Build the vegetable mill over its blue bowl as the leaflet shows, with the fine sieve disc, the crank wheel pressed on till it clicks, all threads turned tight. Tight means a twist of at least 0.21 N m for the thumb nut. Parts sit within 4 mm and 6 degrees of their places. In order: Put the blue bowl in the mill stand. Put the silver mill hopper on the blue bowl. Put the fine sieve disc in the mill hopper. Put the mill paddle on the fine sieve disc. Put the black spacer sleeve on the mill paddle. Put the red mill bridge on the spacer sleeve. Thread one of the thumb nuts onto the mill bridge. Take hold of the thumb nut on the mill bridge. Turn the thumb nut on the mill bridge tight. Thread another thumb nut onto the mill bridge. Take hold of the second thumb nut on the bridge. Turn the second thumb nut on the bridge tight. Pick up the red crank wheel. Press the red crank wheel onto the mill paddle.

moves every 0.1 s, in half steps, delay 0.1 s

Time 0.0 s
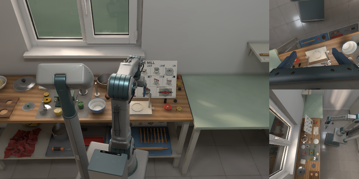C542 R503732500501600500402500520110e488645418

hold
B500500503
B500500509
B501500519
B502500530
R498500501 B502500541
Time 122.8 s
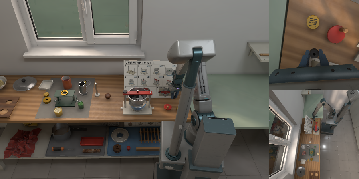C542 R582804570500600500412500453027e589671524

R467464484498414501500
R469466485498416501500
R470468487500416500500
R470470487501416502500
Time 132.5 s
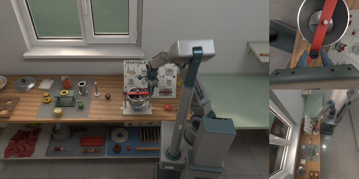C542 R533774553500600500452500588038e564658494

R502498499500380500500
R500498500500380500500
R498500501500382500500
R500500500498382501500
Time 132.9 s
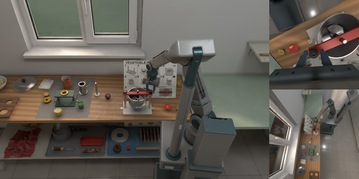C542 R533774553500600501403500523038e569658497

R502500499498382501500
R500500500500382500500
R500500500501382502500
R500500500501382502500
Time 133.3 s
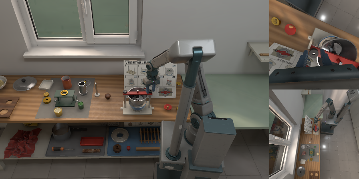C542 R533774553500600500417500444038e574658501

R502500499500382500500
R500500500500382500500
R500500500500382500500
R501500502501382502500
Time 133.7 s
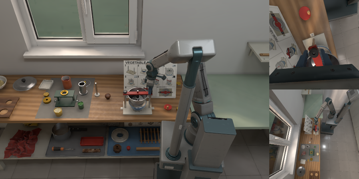C542 R533774553500600500485500401038e579659504

R502500499501382502500
R500500500500382500500
R500500500500382500500
R500500500501382502500
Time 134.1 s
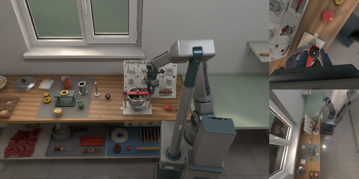C542 R533774553500600500563500423038e584660508

R502500499501382502500
R502498499500380500500e526510520
R500500500500380500500
R500500500500386500500
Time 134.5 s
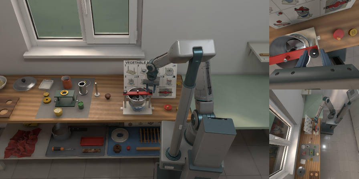C542 R533774553500600500600500495038e590662513

R502500499498396501500e537520532
R500500500498414501500
R501500502501438502500
R500500500501462502462
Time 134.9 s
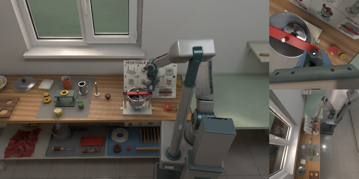C542 R533774553500600499581500559038e596666519

R499500498500482500500
R500500500
hold
hold
hold
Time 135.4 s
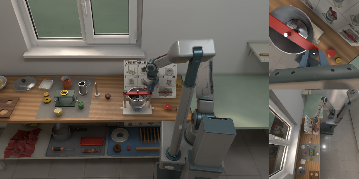C542 R533774553500600500573500568026e598667520

R500500500500526500500
R500500500500556500500
R500500500500588500500
R500500500499606498500
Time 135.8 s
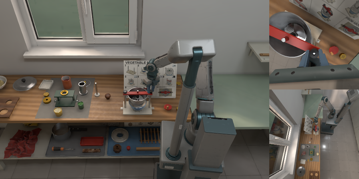C542 R533774553500600500588500548026e596666518

R500500500499618498500
R499500498499620498500
R497500499499620498500
R497500499499620498500
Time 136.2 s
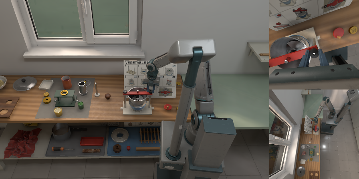C542 R533774553500600500595500469026e590662513

R497500499499620498500
R497500499499620498500
R497500499499620498500
R497500499499620498500
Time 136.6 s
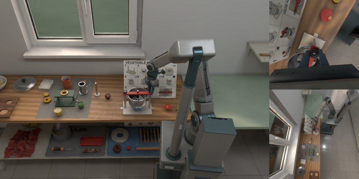C542 R533774553499600500540501408026e584660508

R497500499497620499500
R496500499498620501500
R496500499498620501500
R496500499498620501500
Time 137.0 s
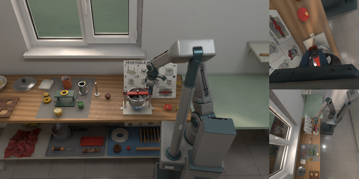C542 R534774553500600501458500409026e579658504

R496500501498620501500
R496500501500620500500
R496500501500620500500
R496500501500620500500
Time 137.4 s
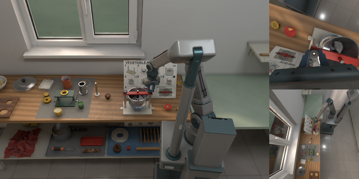C542 R533774553500600501404500471026e574658500

R496500501500620500500
R496500501500620500500
R496500501500620500500
R497500503500620500500
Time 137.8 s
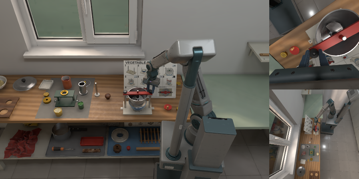C542 R533774553500600501415500552026e569658497

R499500503500620500500
R499500503500620500500
R499500503498620501500
R498500501498620501500
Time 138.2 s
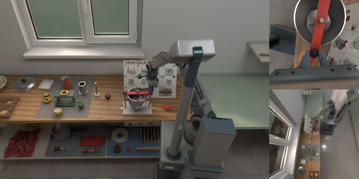C542 R533774553500600501482500598026e564658494

R498500501499620498500
R500500500499620498500
R500500500500612500500
R500500500500600500500
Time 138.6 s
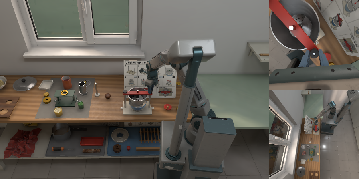C542 R534774553500600500561500579026e559659490

R500500500498576501500e465512480
R500500500500552500500e460514476
R500500500500528500500
hold
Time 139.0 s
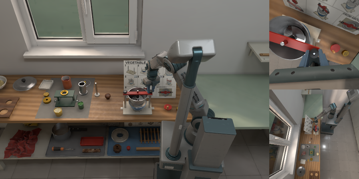C542 R534774553500600500591500541026e552661486

hold
R500500500500498500512
hold
hold
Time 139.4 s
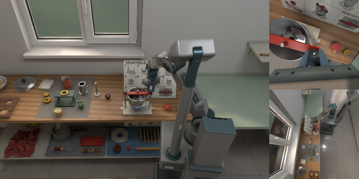C542 R534774553500600500592500540038e551662486

hold
R500500500500496500500
R500500500500474500500e492504494
R500500500500444500500
R500500500500412500500
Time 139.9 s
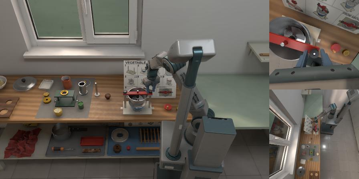C542 R534774553500600500589500546038e551662486

R501498502500390500500
R501498502500378500500
R499500498500374500500
R500500500500374500500
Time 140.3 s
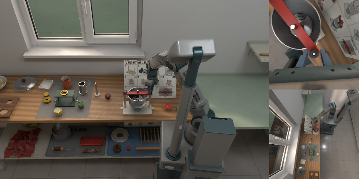C542 R533774553501600500538500593038e555661488

R500500500498374501500
R500500500498374501500
R500500500501374502500
R500500500501376502500
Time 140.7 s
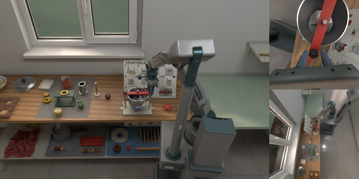C542 R533774553501600500452500588038e562659493

R499498498500376500500
R499498498500374500500
R499500498498374501500e522498513
R502500499498374501500
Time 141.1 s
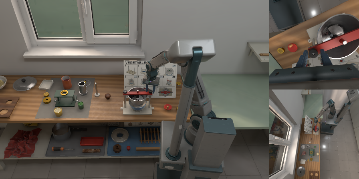C542 R533774553500600501402500519038e567658496

R500500500500374500500
R500500500501374502500
R502500499501376502500
R502500499500376500500
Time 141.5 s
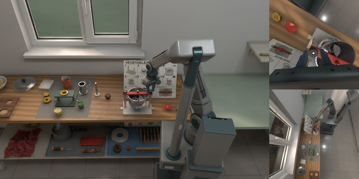C542 R533774553500600500423500436038e572658499

R502500499500374500500
R500500500500374500500
R501500502500374500500
R500498500501374502500
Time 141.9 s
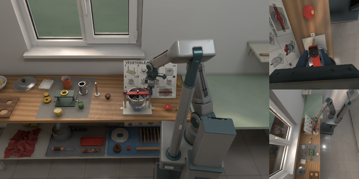C542 R533774553500600500500500400038e577658503

R500500500501374502500
R502500499500376500500
R502500499500376500500e522506520
R500500500500374500500
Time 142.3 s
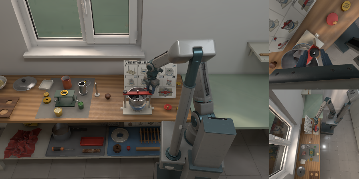C542 R533774553500600500577500437038e583660507

R500500500501376502500
R501500502499384503500
R502498499500398500500
R500500500500420500500
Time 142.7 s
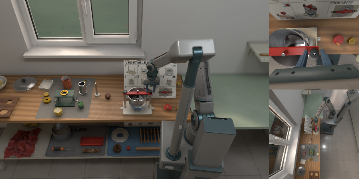C542 R533774553500600500599500517038e588661512

R500500500500444500462
R500500500500472500500
R500500500500490500500
hold
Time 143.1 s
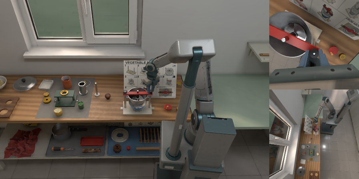C542 R533774553500600500583500556027e591663515

hold
hold
R499500498500526500500
R499500498500556500500
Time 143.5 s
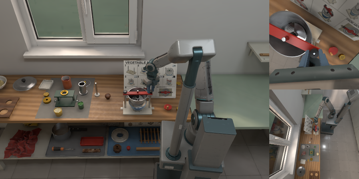C542 R533774553500600500583500556027e592663515

R499500498500586500500
R499500498500606500500
R499500498500618500500
R499500498500620500500
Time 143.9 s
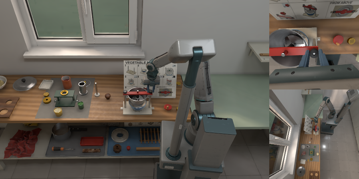C542 R533774553500600500600500497027e588661511

R499500498500620500500
R497500499499622498500
R497500499499622498500
R497500499500620500500
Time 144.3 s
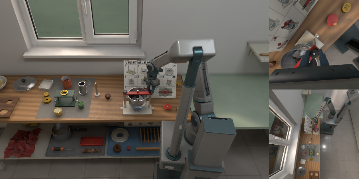C542 R534774553500600500564500423027e582659507

R497500499500620500500
R496500499498622501500
R496500499498622501500
R496500499500620500500
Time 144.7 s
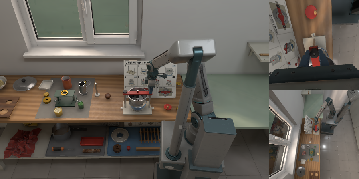C542 R534774553500600500485500401027e578658503

R496500499500620500500
R494500500500620500500
R494500502500620500500
R494500502500620500500
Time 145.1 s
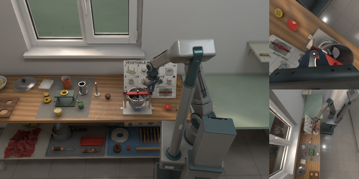C542 R534774553500600500417500444027e573658500

R494500502500622500500
R494500502500622500500
R497500503500620500500
R497500503502620499500
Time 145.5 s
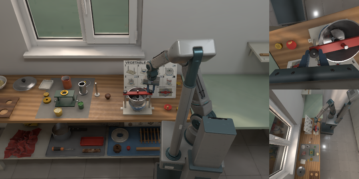C542 R533774553500600500403500525027e568658497

R497500503502620499500
R497500503500622500500
R499500503500622500500
R499500503499620498500
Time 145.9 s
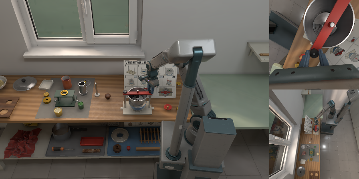C542 R533774553500600500454500589027e563658493

R499500503499620498500e465510479
R499500503499622498500
R501500502500622500500
R500500500500618500500
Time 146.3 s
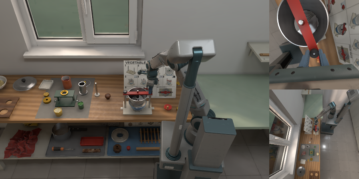C542 R533774553500600500535500594027e557660489

R500500500500610500500
R500500500500598500500e462514477
R500500500499576498500e455520474
R499500498499554498500e452522472
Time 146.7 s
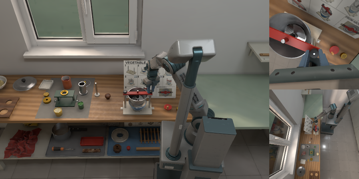C542 R534774553500600500589500545027e551662485

R499500498500528500500
hold
hold
R499500498500500500511
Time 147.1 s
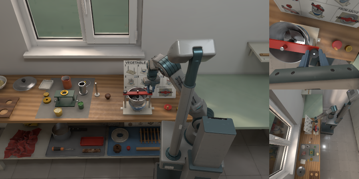C542 R534774553500600500596500528027e545665482

hold
hold
hold
R503500501500494500500e495504498
R501500502500472500500e490508495
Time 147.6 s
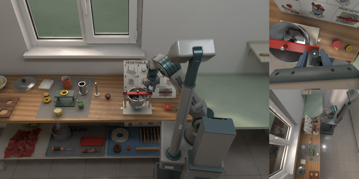C542 R533774553500600500596500528038e545665482

R500500500500444500500
R500500500500414500500
R501500502500392500500
R501498502500380500500
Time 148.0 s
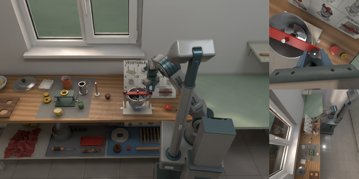C542 R533774553500600500580500560038e546665482

R498498501501376502500
R500498500501376502500
R500500500500376500500
R500500500500376500500
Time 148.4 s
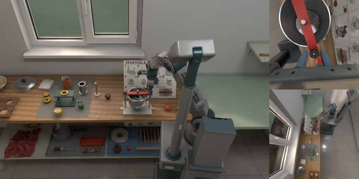C542 R533774553500600500508500600038e553661487

R498500501500376500500
R500500500500378500500
R499500498500378500500
R501500497498376501500
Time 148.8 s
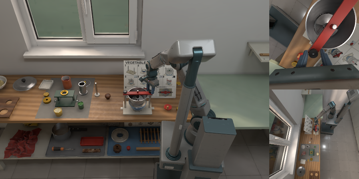C542 R533774554501600501429500570038e560660491

R502500499498376501500
R500500500501376502500
R500500500501376502500
R501500497500376500500
